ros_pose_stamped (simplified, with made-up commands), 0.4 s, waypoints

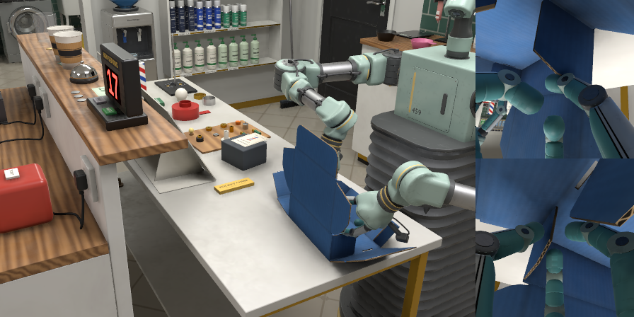R 490 -30 835, 32 -2 -95, 11 99 2, 24, tips 0 -20 147, 17 10 147, -17 10 146. L 542 175 859, 23 -61 -76, 56 72 -41, 11, tips 0 -2 146, 17 -10 108, -16 -10 108. Base. Camera 1259 971 1531, -43 -80 -42, -88 47 0
right_pose: {position: {x: 0.4899, y: -0.0302, z: 0.8354}, orientation: {x: 0.055, y: 0.985, z: 0.001, w: 0.161}}
right_gripper: {position: 0.0241}
right_thumb: {thumb_x: 0.0000, thumb_y: -0.0203, thumb_z: 0.1465}
right_index: {index_x: 0.0174, index_y: 0.0100, index_z: 0.1466}
right_middle: {middle_x: -0.0172, middle_y: 0.0097, middle_z: 0.1462}
left_pose: {position: {x: 0.5418, y: 0.1750, z: 0.8589}, orientation: {x: 0.243, y: 0.905, z: -0.282, w: 0.205}}
left_gripper: {position: 0.0110}
left_thumb: {thumb_x: 0.0000, thumb_y: -0.0022, thumb_z: 0.1456}
left_index: {index_x: 0.0168, index_y: -0.0098, index_z: 0.1078}
left_middle: {middle_x: -0.0161, middle_y: -0.0098, middle_z: 0.1084}
base: {forward: 0.0000, left: 0.0000, turn_left: 0.000}

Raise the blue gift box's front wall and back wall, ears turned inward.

right_pose: {position: {x: 0.4357, y: -0.0240, z: 0.8461}, orientation: {x: 0.052, y: 0.991, z: 0.048, w: 0.112}}
right_gripper: {position: 0.0254}
right_thumb: {thumb_x: 0.0000, thumb_y: -0.0201, thumb_z: 0.1459}
right_index: {index_x: 0.0175, index_y: 0.0099, index_z: 0.1464}
right_middle: {middle_x: -0.0182, middle_y: 0.0100, middle_z: 0.1466}
left_pose: {position: {x: 0.5419, y: 0.1752, z: 0.8555}, orientation: {x: 0.243, y: 0.906, z: -0.282, w: 0.204}}
left_gripper: {position: 0.0127}
left_thumb: {thumb_x: 0.0000, thumb_y: 0.0048, thumb_z: 0.1491}
left_index: {index_x: 0.0169, index_y: -0.0099, index_z: 0.1078}
left_middle: {middle_x: -0.0161, middle_y: -0.0099, middle_z: 0.1085}
base: {forward: -0.0001, left: 0.0001, turn_left: 0.000}
